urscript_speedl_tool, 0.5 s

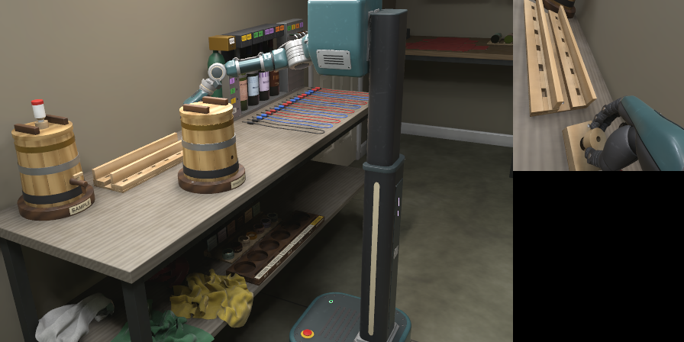R -266 603 2007, 0 100 0, -97 0 -24, 28, tips 15 22 124, 24 64 125, 7 68 125, -10 40 63, -21 39 57. Base. Camera 676, -2 37 93, 100 4 0

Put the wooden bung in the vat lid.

speedl(in_tool([0.083, 0.002, -0.190, 0.00, 0.00, 0.00]), a=5)
rq_move(221)
set_thumb([0.002, 0.018, -0.008])
set_index([-0.001, -0.012, -0.004])
set_middle([-0.001, -0.012, -0.006])
set_ring([0.000, 0.000, -0.008])
set_little([-0.001, 0.002, -0.007])
set_base([0.000, 0.000, 0.000])
